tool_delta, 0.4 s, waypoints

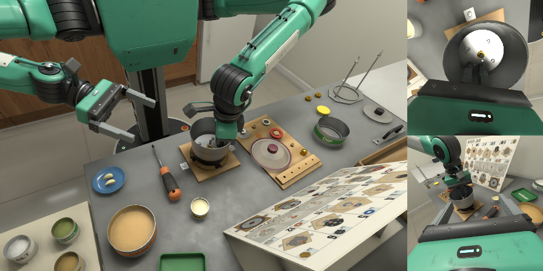R -126 368 381, 94 26 -23, -23 0 -97, 110. L 77 488 406, 0 100 0, 2 0 100, 15. Base. Camera 550, 4 74 67, 100 -6 0

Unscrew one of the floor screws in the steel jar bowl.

R500500500 L503500488501501535500 B500500500
